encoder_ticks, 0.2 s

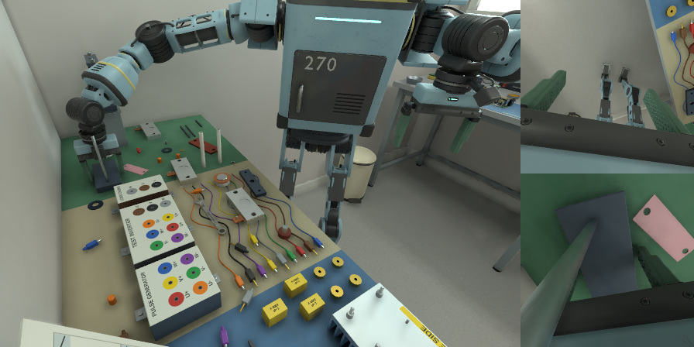R joints 44 78 -62 63 93 -61 123, 325 -686 20, 0 0 -100, -63 78 0, 82. L joints 95 44 -78 117 -90 99 -107, 393 180 267, 0 0 -100, 0 -100 0, 110. Torso joints 505. Base. Camera 963 -113 529, -82 -10 -56, -15 99 4
2549,2935,1346,2768,3107,1354,3443,82,3127,2546,1160,3381,1024,3174,830,110,505,0,0,2048

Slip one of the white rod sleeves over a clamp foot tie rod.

2554,2959,1353,2798,3107,1339,3455,82,3128,2547,1160,3382,1024,3174,830,110,505,0,0,2048
